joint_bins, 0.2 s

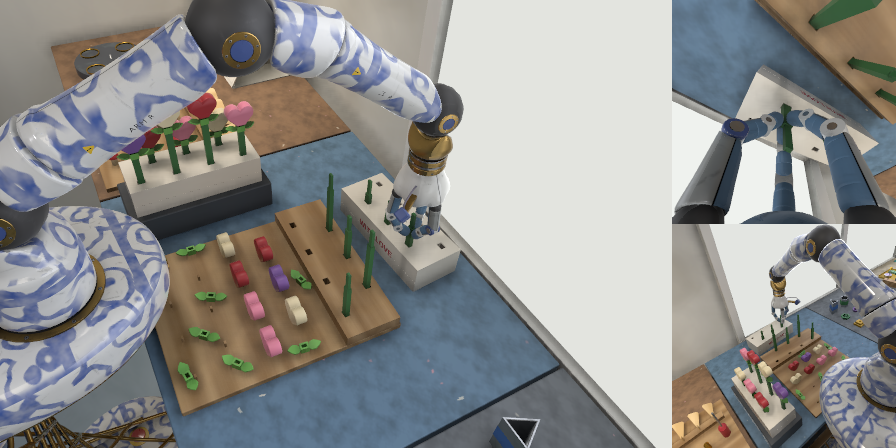R joints 13 54 2 72 0 53 -102, 630 -110 106, 2 3 -100, -1 100 3, 6, tips 0 -9 146, 11 6 146, -9 5 147. Torso joints 589. Base. Camera 131 -592 792, 40 58 -71, 84 -54 4

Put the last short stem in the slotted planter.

128 133 128 127 128 124 128 0 128 128 128 128 128 128 128 128 128 128 128 128 128
